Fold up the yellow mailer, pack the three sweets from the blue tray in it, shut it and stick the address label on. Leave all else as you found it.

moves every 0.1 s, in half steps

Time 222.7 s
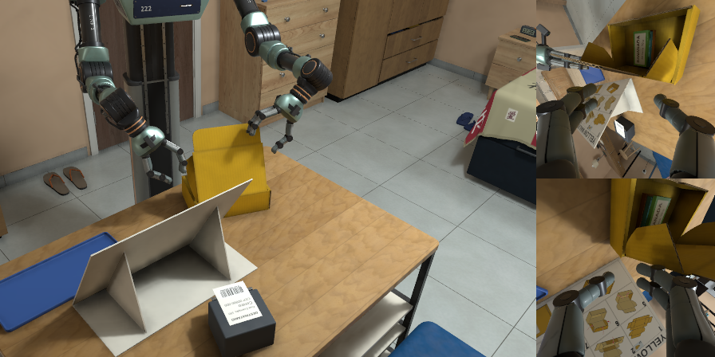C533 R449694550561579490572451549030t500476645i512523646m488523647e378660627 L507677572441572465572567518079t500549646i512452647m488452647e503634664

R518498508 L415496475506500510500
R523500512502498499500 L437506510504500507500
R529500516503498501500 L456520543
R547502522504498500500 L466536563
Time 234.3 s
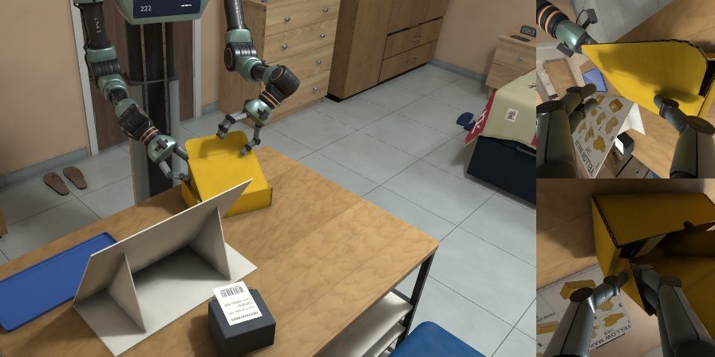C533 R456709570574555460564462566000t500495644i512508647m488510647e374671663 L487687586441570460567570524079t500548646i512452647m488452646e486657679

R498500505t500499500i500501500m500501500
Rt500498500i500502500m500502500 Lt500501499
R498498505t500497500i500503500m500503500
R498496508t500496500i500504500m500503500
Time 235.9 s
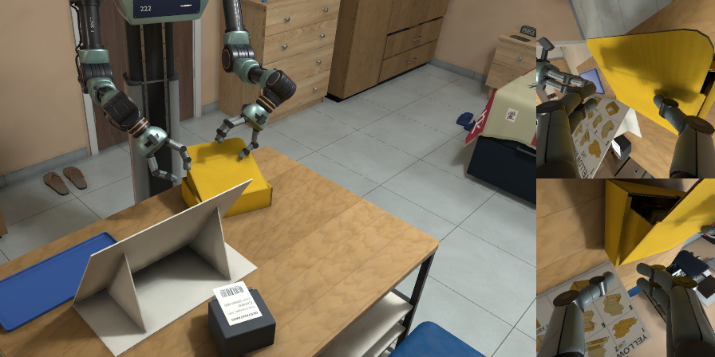C533 R451698558568572484564452560030t500476645i512523646m488523646e378664634 L486693588442570459567570524079t500548646i512452647m488452646e484660683

R605490503527492512500 L493530516497500499500t500503499
R602494518520494507500 L490540519496500500500
R600504535516496505500 L488536520495500498500
R593514546512498500500 L486526524495500498500
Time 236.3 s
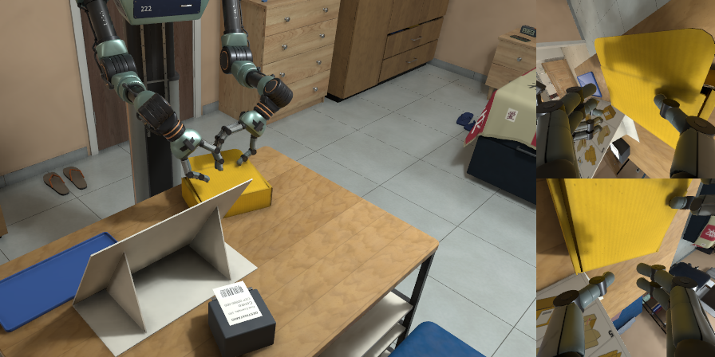C533 R476697560562578505565445553030t500476645i512523646m488523646e398653625 L484701591442570457568570522080t500549645i512452647m488452646e482663688

R584530547509500500500 L475514542493500499500
R570542539506500499500 L464506559491500500500
R545542527504500500500 L466504558491500500500
R521538516502500499500 L474502547493500499500
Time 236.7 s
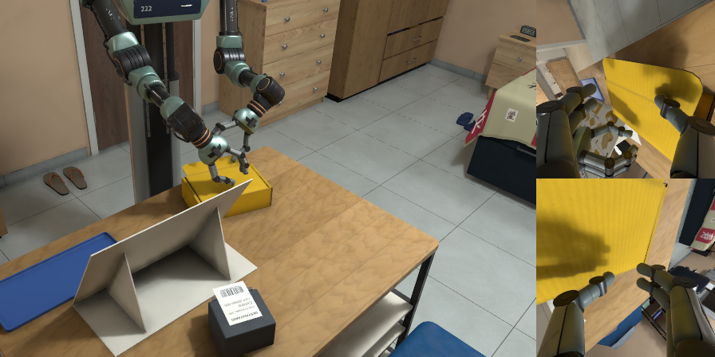C533 R492705568562578510565442550030t500476645i512523646m488523646e407647625 L479703602443567453569571518080t500549645i512452647m488452646e475668700

R504536507 L482502538496500500500
R498530501 L489502529
R497520502 L495500519498502501500
R498514505t500494502 Lt500500501
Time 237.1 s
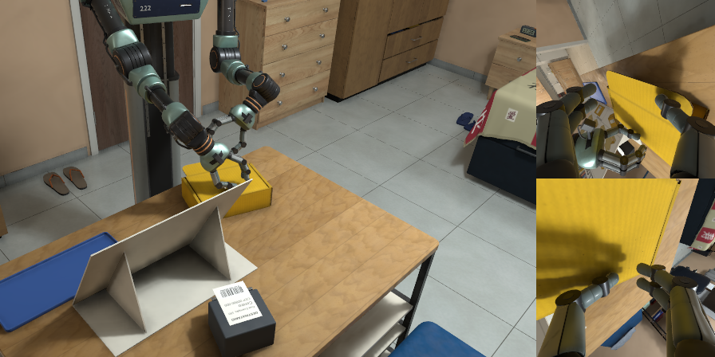C533 R492710568563577509564442550023t500482643i512523646m488523646e408644623 L476703608443566452569571516081t500551645i512452647m488452646e472670706

Rt500491503 Lt500499500
Rt500490504
Rt500488504 Lt500499500
Rt500487505
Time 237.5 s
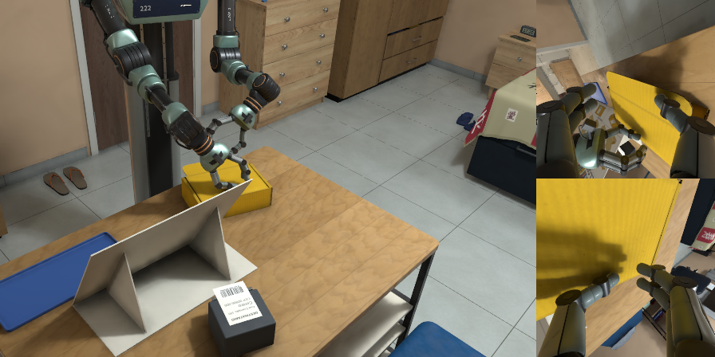C533 R492710568563578509564442550023t500483643i512523646m488523646e408644623 L476703608442566452569571515080t500549645i512452647m488452646e472670706

Rt500485505
Rt500484505 L502500499
Rt500483505
Rt500483504
Rt500482504
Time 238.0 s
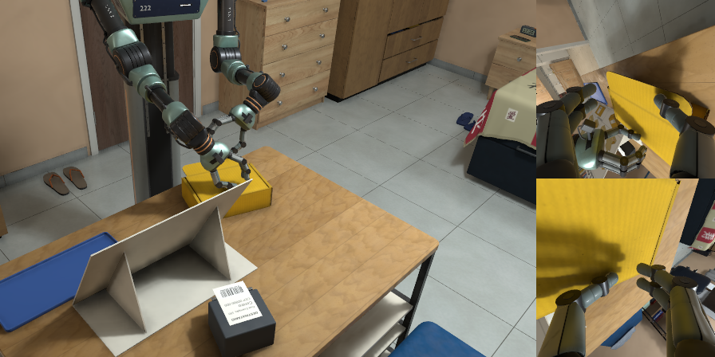C533 R493710568563577509564442550025t500481644i512523646m488523646e408644623 L476703608442566452569571515080t500549646i512452647m488452646e472670706

Rt500481504 L502498499
Rt500480504 L499508498497500499500
R498514505t500480504 L495526498493502499500
Rt500479504 L490540499491502500500
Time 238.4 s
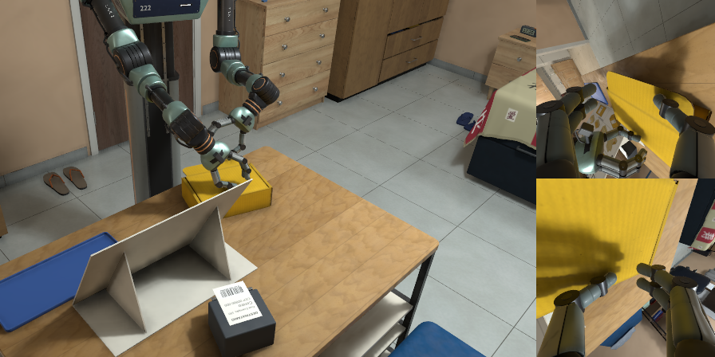C533 R493709568563577509564442550027t500479644i512523646m488523646e408644623 L475706608442565450569571512078t500547645i512452647m488452646e472670707

Rt500479504 L487546498489502501500
L486546496489502501500t500504500
Rt500479504 L490544494488502500500t500506500
L495538491489502501500t500508500
